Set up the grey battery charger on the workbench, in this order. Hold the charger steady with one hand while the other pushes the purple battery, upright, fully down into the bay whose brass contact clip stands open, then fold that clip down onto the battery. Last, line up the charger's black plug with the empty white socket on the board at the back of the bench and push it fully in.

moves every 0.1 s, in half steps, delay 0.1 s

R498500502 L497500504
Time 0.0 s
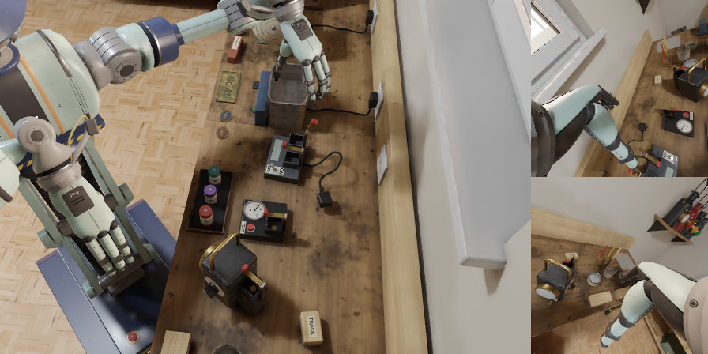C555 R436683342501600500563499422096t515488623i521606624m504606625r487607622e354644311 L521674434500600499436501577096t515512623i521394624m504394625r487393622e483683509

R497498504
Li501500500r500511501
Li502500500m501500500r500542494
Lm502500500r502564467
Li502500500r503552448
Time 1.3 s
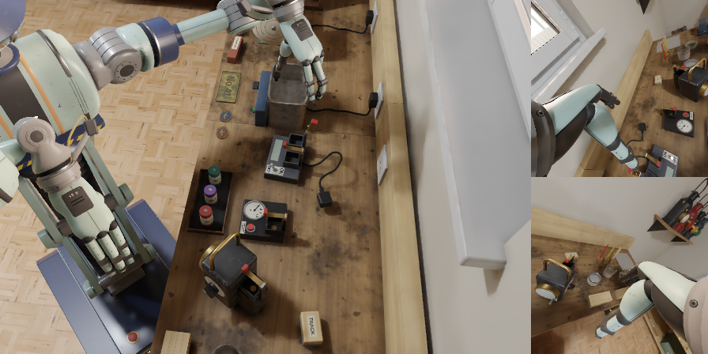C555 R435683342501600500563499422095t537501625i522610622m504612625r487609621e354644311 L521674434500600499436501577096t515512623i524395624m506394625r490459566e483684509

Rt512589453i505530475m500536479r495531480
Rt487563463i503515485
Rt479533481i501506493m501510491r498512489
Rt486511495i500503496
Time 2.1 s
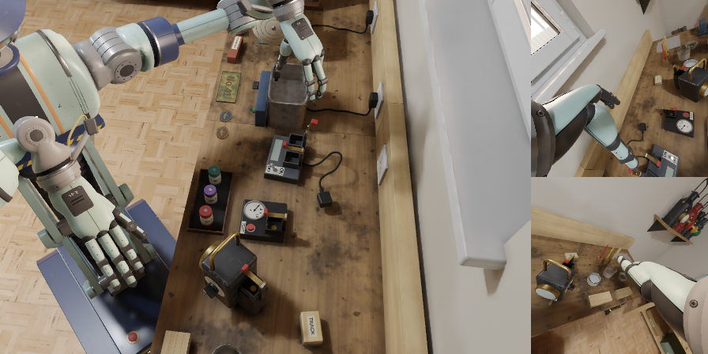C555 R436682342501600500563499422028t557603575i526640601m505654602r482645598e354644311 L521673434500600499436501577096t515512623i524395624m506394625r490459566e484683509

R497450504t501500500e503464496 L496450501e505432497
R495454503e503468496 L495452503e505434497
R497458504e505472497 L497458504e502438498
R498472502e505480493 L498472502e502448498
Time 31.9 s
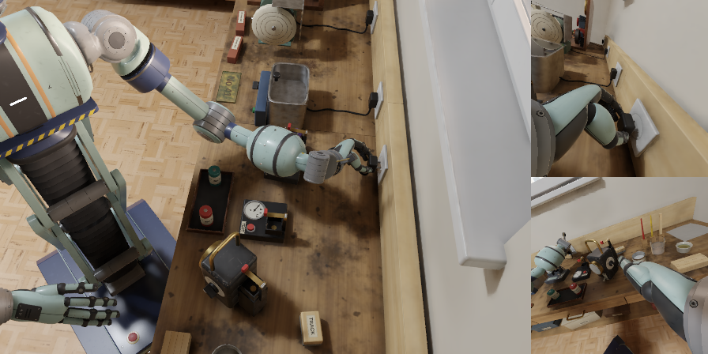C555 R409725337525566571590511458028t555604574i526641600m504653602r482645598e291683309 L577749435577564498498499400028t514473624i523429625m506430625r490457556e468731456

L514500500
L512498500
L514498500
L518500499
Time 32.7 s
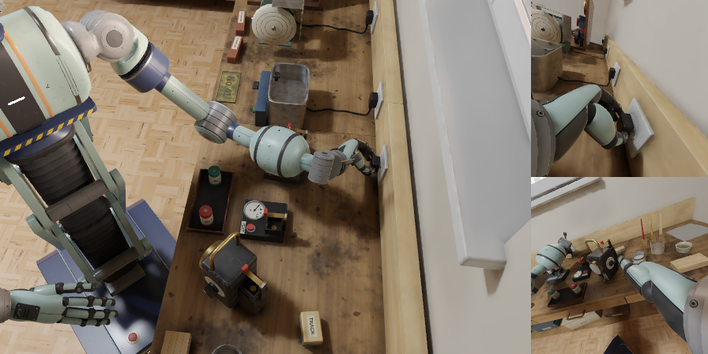C555 R408725337525566571590511458028t555604574i526641600m504653602r482645598e291683309 L579749434577564499499499400028t512473623i523429625m505430624r490457556e470729453

L533500499
L533500499
L502504502500502500500
L502502502500502498500
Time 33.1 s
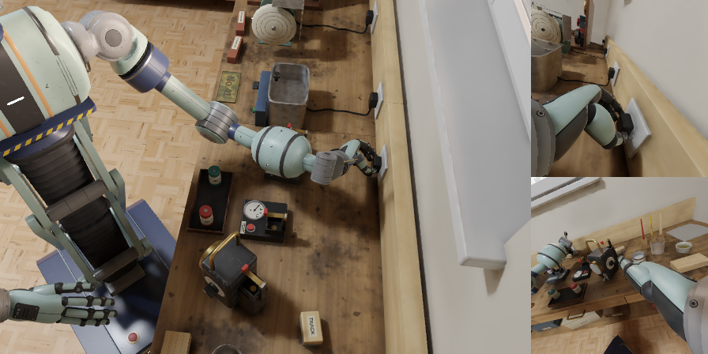C555 R408725337525566571590511458028t555604574i526641600m504653602r482645598e291683309 L580749434576565499499499400028t512473623i524429626m505429624r490457556e472728452

hold
R499498504
hold
hold
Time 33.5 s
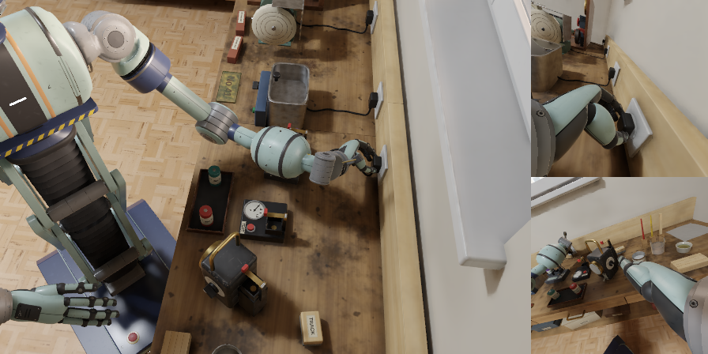C555 R409725337525566571590511458028t555604574i526641600m504653602r482645598e291683308 L579749434577564499499499400028t514473623i524429626m506430625r490457556e471729453

L497500504500504498500
L489500504
hold
hold
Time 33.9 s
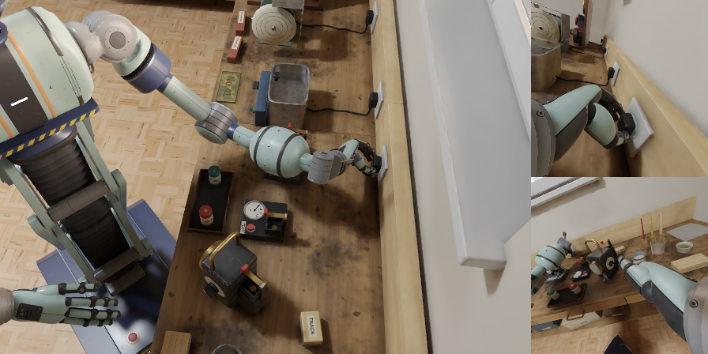C555 R410725337524566571590512458028t555604574i526641600m504653602r482645598e291683308 L579750434577564498498499400028t515473624i525429626m507430625r490457556e470730454

L489498502
hold
hold
L495496503
hold
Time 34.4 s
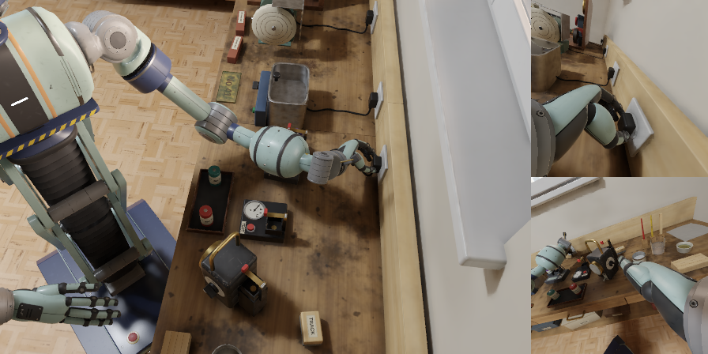C555 R410725337524566571590512458028t555604574i526641600m504653602r482645598e291683308 L579749434577564498498499400028t515473624i525429626m507430625r490457556e469730454

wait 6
Lt503464485i497520494
Lt501482495i498510498m500509497
Lt501500500i501500500m500500501
Lt500501500i500499500m500499500
hold
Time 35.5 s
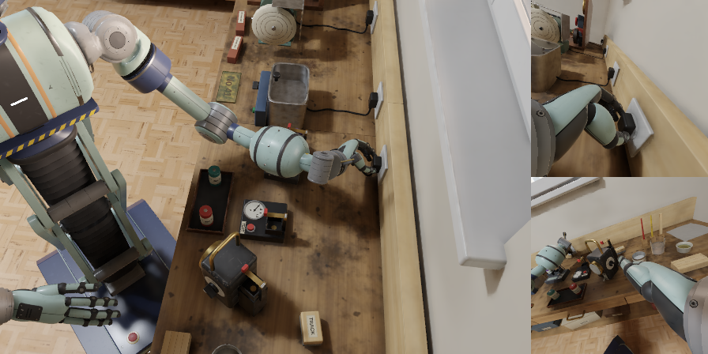C555 R410725337525566571590511458028t555604574i526641600m504653602r482645598e291683309 L579749434577564498498500400031t515475624i525428626m507430625r490457556e470730454

L498498502t500500499i500499500m500498500
Lt500501500i500499500m500497500
Ri500500499 Lt500505500i500495500m500494500r500500501
Lt500508500i499494499m500492500r500502505
Lt500506500i499497499m500495500r500503506
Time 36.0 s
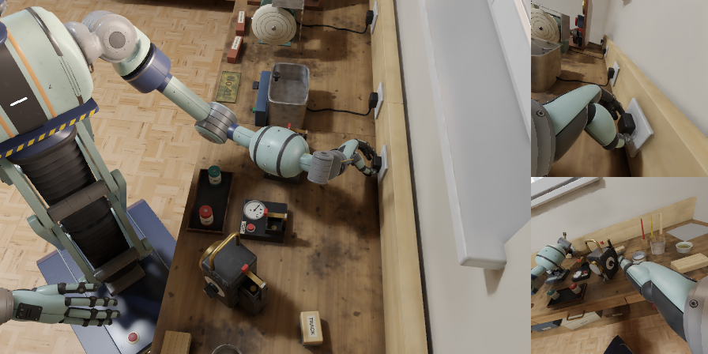C555 R410725337525566571590511458028t555604574i526641600m504653602r482645598e291683308 L579749434577564498498500400036t515477624i525425626m507427625r490457556e470730454

Ri501504495 Lt500502500i499501499m500499500r500502507
L485490504t500503501i500499500m500498500r500501505
L467478505t500506500i500495500m500495500r500500504
L451460504t500508500i500493500m500493500
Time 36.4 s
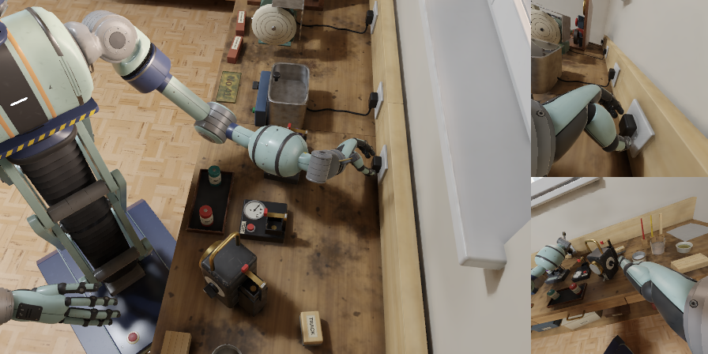C555 R410725337524566571590511458028t555604574i527640601m504653602r482645598e291683308 L577748434577564498497500400047t515484624i524422625m507421625r490460564e469731455

Ri500503496 L441438505t500506500m500496500
L443424505m500498500
L448416506e509494495
L461428506e515488492
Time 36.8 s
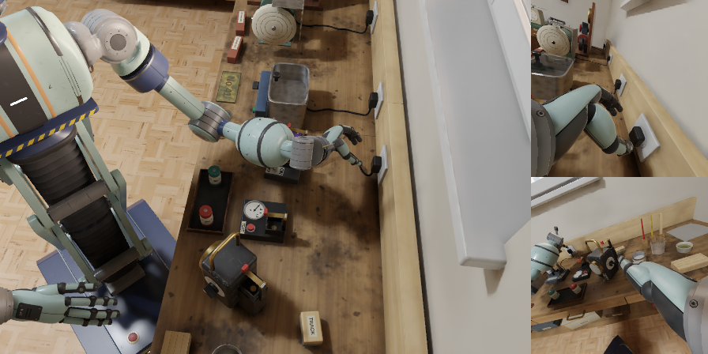C555 R409725337524566571590511458028t555604574i527641601m504653602r482645598e291683308 L565734435577564497497499400060t515491624i524416625m507416625r490460566e464734459

L475448504
L487472504
L495488503
hold
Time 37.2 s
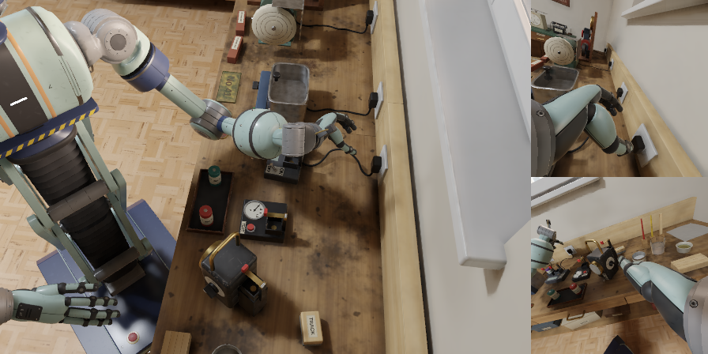C555 R410725337525566571590511458028t555604574i526641601m504653602r482645598e291683308 L561725435577564498498499400060t515491624i524416625m507416625r490460566e465733460

hold
hold
hold
hold
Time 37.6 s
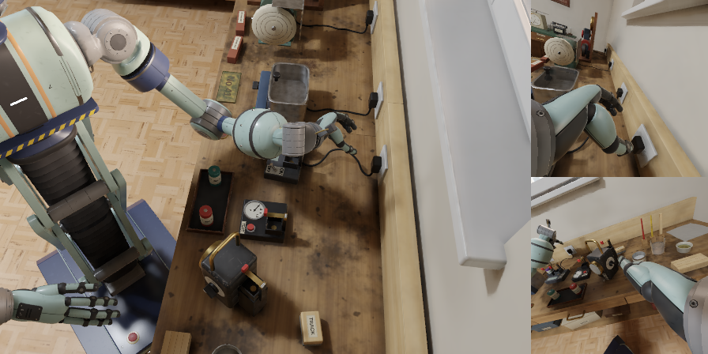C555 R410725337525566571590511458028t555604574i526641601m504653602r482645598e291683309 L561725435577564498498500400060t515491624i524416625m507416625r490460566e466733460

hold
hold
hold
hold
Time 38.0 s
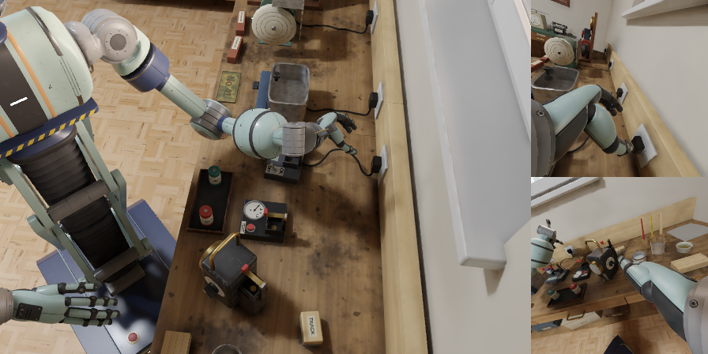C555 R410725337525566571590511458028t555604574i526641601m504653602r482645598e291683309 L561725435577564498498500400060t515491624i524416625m507416625r490460566e466733460

done
